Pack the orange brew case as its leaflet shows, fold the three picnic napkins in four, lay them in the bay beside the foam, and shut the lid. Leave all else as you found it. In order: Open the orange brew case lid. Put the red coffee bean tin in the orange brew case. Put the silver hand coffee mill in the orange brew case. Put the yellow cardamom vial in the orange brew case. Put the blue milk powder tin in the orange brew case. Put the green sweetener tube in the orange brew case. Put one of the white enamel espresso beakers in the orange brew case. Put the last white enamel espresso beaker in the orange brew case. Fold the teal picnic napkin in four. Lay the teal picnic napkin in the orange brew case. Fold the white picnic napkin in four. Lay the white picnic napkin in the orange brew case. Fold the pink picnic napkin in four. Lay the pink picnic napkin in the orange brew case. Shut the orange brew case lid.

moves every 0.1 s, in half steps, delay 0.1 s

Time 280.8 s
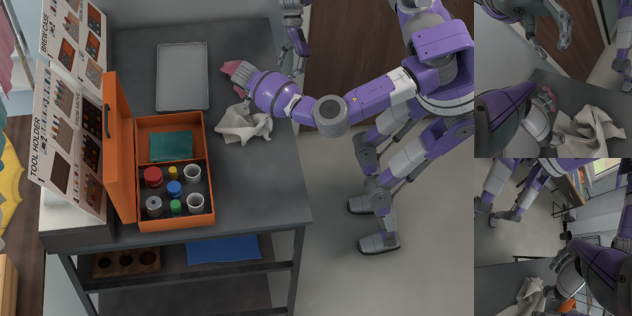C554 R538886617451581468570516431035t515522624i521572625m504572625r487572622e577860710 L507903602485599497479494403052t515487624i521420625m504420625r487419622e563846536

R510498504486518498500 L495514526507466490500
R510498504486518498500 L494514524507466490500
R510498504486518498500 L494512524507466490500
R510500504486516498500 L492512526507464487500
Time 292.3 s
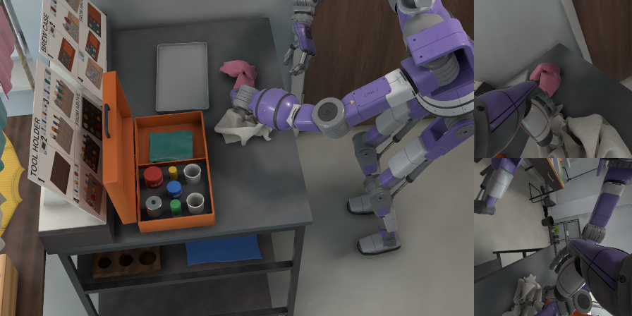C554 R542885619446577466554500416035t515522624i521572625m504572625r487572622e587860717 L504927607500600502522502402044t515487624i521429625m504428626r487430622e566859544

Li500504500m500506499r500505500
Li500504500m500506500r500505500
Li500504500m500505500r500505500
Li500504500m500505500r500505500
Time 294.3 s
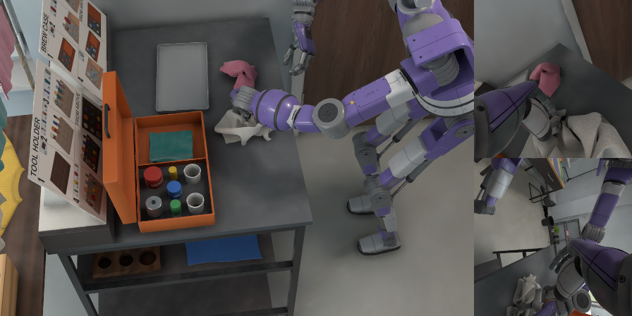C554 R542885619446577466554500416035t515522624i521572625m504572625r487572622e587860717 L504928607500600502522502402000t516465622i520450623m503455624r487452622e566859544

Lt501481493i499512495m501507497
Lt502479492i500514495
Li500515495
hold
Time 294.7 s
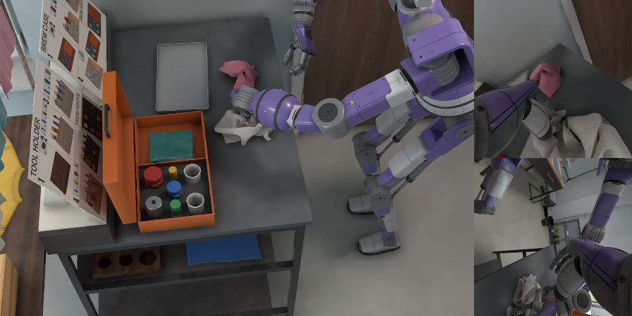C554 R542885619446577466554500416035t515522624i521572625m504572625r487572622e587860717 L504928607499600502522502402000t517465622i520450624m504455624r487453622e566859544

Lt501477491i499516493
Li496514493
hold
Li498516493
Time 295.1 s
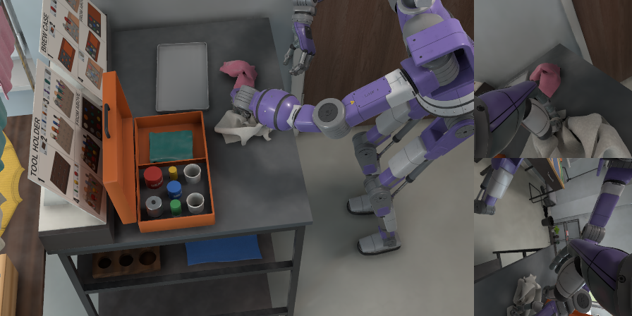C554 R542885619446577466554500416035t515522624i521572625m504572625r487572622e587860717 L505928607500600502522502402000t516465622i520451625m504455624r487453622e566859544

hold
L500502497
L501492499t501476491
L501482496e495484487
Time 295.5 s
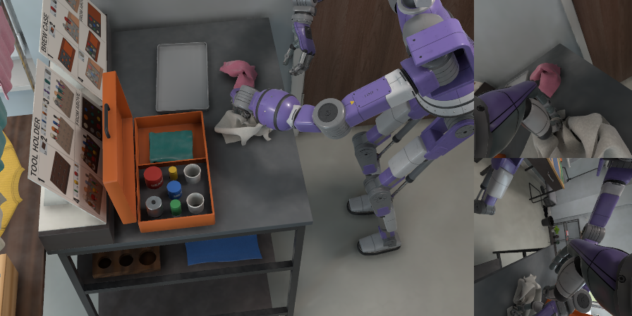C554 R542885619446577466554500416035t515522624i521572625m504572625r487572622e587860717 L505927607500600502522502402000t517465623i521451625m504455624r487453622e566859543

L500474494
L500468494i497518492
L501458490500496500500t501476490
L500444486503494500500
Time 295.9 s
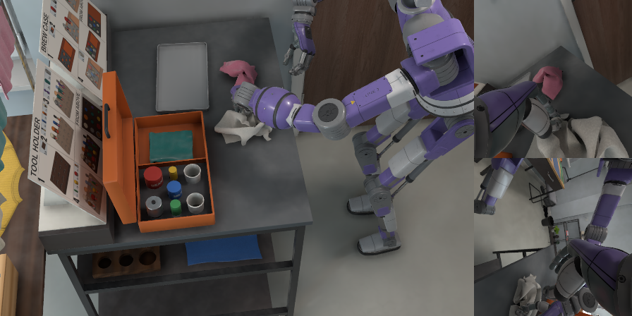C554 R542885619446577466554500416035t515522624i521572625m504572625r487572622e587860717 L505920606499600502523502403000t517465623i522451625m504455625r487453622e566855539

L501438484503492500500
L501436484503492500500
L499436483503492500500
L499436483504490501500e504468463
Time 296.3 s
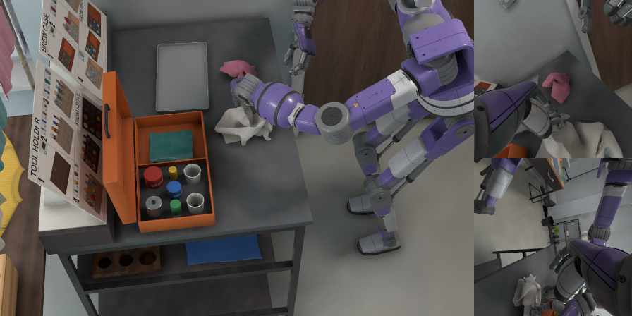C554 R542885619446577465554500416035t515522624i521572625m504572625r487572622e587860717 L505907602499600504528504404000t517465623i523451625m504455625r487453622e566850531

L499438480506484503500e508466456
L498438476507476504500
L498436473509472505500
L499436475509472505500
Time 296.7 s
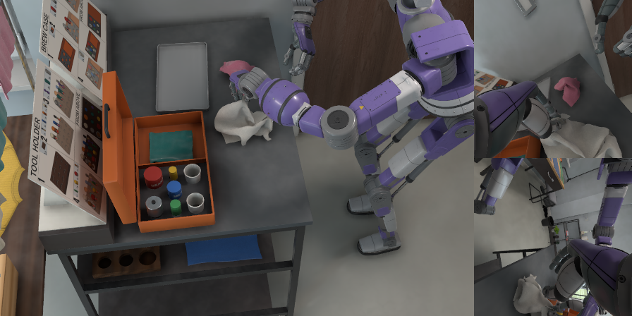C554 R542885619446577465554500416035t515522624i521572625m504572625r487572622e587860717 L504894598495600508542510410000t517465623i523451625m504455625r487453622e569843522

L499436475509472505500
L499438475509474505500
L499436475509474505500
L499434475509472505500e520468467
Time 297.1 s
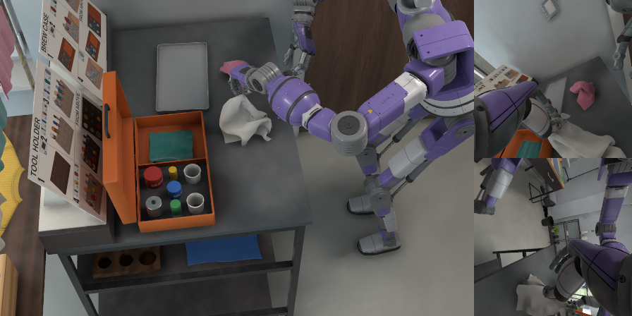C554 R542885619446577465554500416035t515522624i521572625m504572625r487572622e587860717 L504881593488599513559517421000t517465623i523451625m504455625r487453622e574838513

L499436475507472504500e519468471
L499438475507472504500e518474475
L498438476509472505500e518476475
L498436476509472505500e518478478
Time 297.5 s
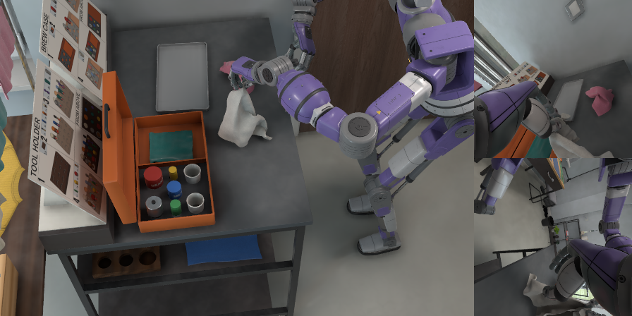C554 R542885619446577466554500416035t515522624i521572625m504572625r487572622e587860717 L503867587482597515573524436000t517465623i523451625m504455625r487453622e578832507

L499440477507472507500
L498440479506470511500
L499444480505470513500
L501444482503472511500
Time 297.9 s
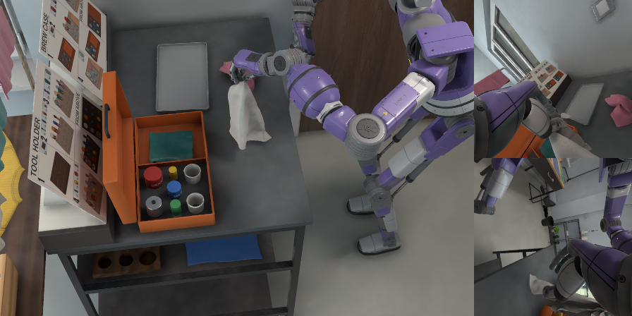C554 R542885619446577466554500416035t515522624i521572625m504572625r487572622e587860717 L503855583472595515582532453000t517465623i523451625m504455625r487453622e580829504

L501442482503472511500
L501444482506472511500
L499442480506470511500
L499444480505470513500e497478500
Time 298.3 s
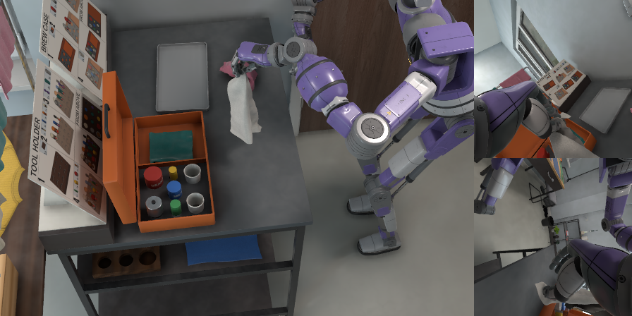C554 R542885619446577466554500416035t515522624i521572625m504572625r487572622e587860717 L502843579462592512587540472000t517465623i523451625m504455625r487453622e581826503

L499444483505472513500
L500450486503474511500
L500466492502484507500
hold
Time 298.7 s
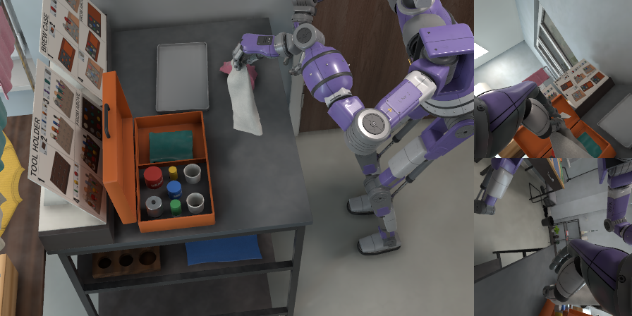C554 R542885619446577466554500416035t515522624i521572625m504572625r487572622e587860717 L502833576453588507587547488000t517465623i523451625m504455625r487453622e580823504

hold
hold
hold
hold
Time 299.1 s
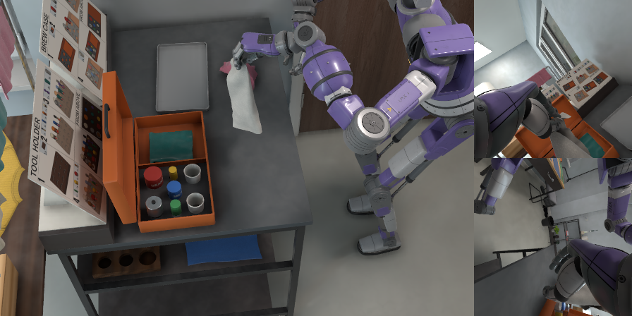C554 R542885619446577466554500416035t515522624i521572625m504572625r487572622e587860717 L502833576453588507587547488000t517465623i523451625m504455625r487453622e580822504

hold
hold
hold
hold
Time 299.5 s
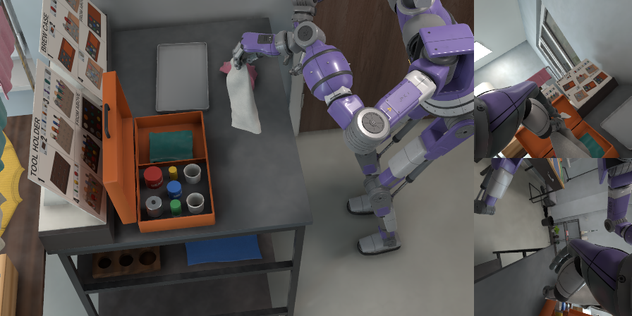C554 R542885619446577466554500416035t515522624i521572625m504572625r487572622e587860717 L502833576453588507587547488000t517465623i523451625m504455625r487453622e580822504

hold
hold
hold
hold
R501504496505492510500t500497500i500503500m500503500r500502500 L500498497499510499500
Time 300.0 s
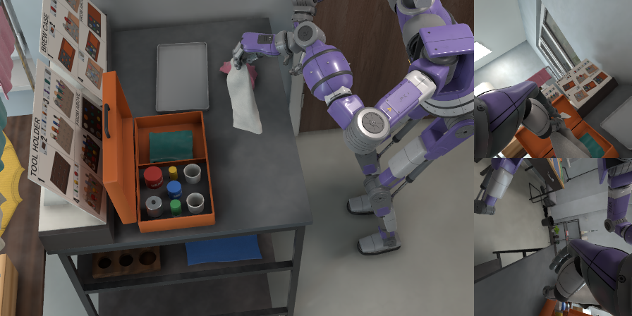C554 R542885619446577466554500416035t515522624i521572625m504572625r487572622e587860717 L502833576453588507587547488000t517465623i523451625m504455625r487453622e580822504

R502510489511484521500 L503496494499522499500
R502512486514480526500 L504494493499530499500
R502512486514478529500 L503494491499530499500
R502510489514478529500 L503494494500530497500
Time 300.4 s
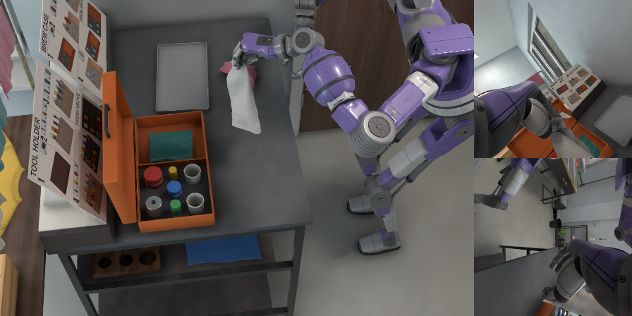C554 R542887616438570464563517424040t515519624i521575626m504575626r487574622e585862715 L503832575456589513584546472000t517465623i523451625m504455625r487453622e584822501

R502512489514478526500 L501496496501530499500
R502510486514480526500 L503496494500530500500
R501510487514480526500 L503496494499528499500
R502512489514480526500 L503494494499528499500
